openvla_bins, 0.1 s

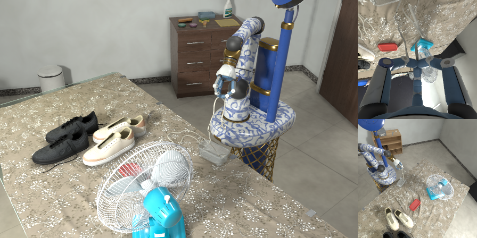R 187 -96 1559, -26 97 -2, 21 3 -98, 0, tips 0 -8 134, 6 5 134, -7 5 134. Camera 1154, 0 -83 -55

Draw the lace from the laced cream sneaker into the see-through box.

128 130 139 128 148 127 0 128 128 128 128 128 128 128 128 128
